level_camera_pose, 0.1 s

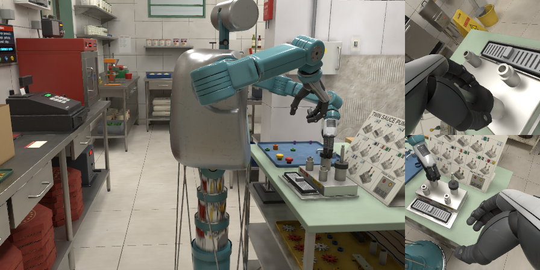R 302 194 1094, -35 83 43, 93 33 13, 40, tips 15 19 125, 21 74 125, 4 74 125. L 500 410 1416, 1 100 3, 22 -3 98, 44, tips 16 -17 124, 24 -75 126, 7 -76 125. Base. Camera 529, 0 23 97, 100 0 0
R576549524465583543593533513040t500500500i500500500m500500500 L625603604501600503522497598044t500500500i500500500m500500500 B500500500

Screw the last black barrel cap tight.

R576549523465583543593533514040i500499500m500500499 L625602604501600503564497576029t500498500i500501500m500501500
